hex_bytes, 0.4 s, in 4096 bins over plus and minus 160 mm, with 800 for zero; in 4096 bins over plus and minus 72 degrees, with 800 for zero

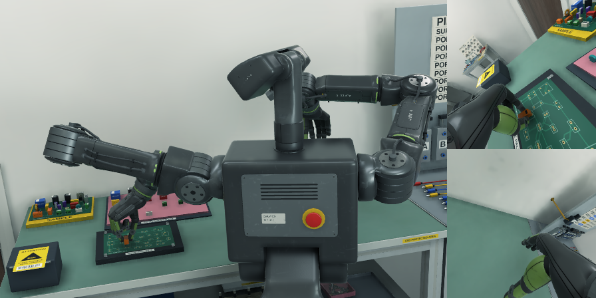R 226 506 1596, 0 100 0, 40 0 92, 96, tips 15 -12 123, 21 106 124, 4 106 125, -13 107 122, -28 104 102. L -325 696 1435, -1 100 -1, 98 1 21, 1, tips 15 -35 125, 16 -59 126, 6 -44 69, -10 -42 61, -21 -41 55. Base. Camera 1559, -2 30 95, 100 7 0

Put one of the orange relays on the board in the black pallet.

80080080080080080000080080080080080080080080080080080080080080080080180582F800800800FFF800800800800800800800800800800800800800800800800800800
